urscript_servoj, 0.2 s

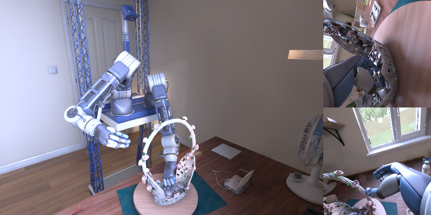R joints 15 56 -48 97 -66 -92 122, 720 -388 364, 38 82 -42, 91 -42 0, 36, tips 13 15 105, 20 63 105, 5 64 105, -9 34 56. L joints -36 71 -11 85 -33 -23 -1, 755 -178 59, 34 16 -93, -42 91 0, 5, tips 15 -26 90, 15 -53 92, 5 -36 61, -8 -34 55. Torso joints 643. Camera 1270 -669 678, -74 61 -30, 64 77 0
servoj([0.2601, 0.9750, -0.8303, 1.6975, -1.1554, -1.6112, 2.1245]) # right
rq_move(141) # right
set_thumb([0.013, 0.015, 0.105]) # right
set_index([0.020, 0.063, 0.105]) # right
set_middle([0.005, 0.064, 0.105]) # right
set_ring([-0.009, 0.034, 0.056]) # right
servoj([-0.6196, 1.2478, -0.1945, 1.4911, -0.5698, -0.4048, -0.0217]) # left
rq_move(238) # left
set_thumb([0.015, -0.026, 0.090]) # left
set_index([0.015, -0.053, 0.092]) # left
set_middle([0.005, -0.036, 0.061]) # left
set_ring([-0.008, -0.034, 0.055]) # left
set_torso([0.643])

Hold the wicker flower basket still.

set_ring([-0.009, 0.033, 0.055]) # right
servoj([-0.6196, 1.2361, -0.1933, 1.5012, -0.5720, -0.4030, -0.0218]) # left
set_thumb([0.014, -0.026, 0.091]) # left
set_index([0.015, -0.052, 0.092]) # left
set_middle([0.005, -0.037, 0.063]) # left
